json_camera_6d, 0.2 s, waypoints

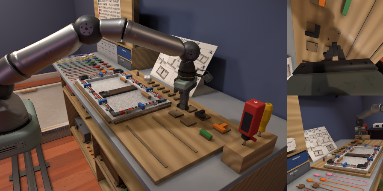R 165 41 845, 0 90 44, -59 35 -73, 15. Camera 502, 0 -90 -44
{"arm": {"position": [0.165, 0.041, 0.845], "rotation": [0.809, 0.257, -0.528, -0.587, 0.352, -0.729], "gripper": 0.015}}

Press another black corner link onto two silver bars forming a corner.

{"arm": {"position": [0.156, 0.029, 0.863], "rotation": [0.963, 0.118, -0.242, -0.269, 0.420, -0.867], "gripper": 0.000}}
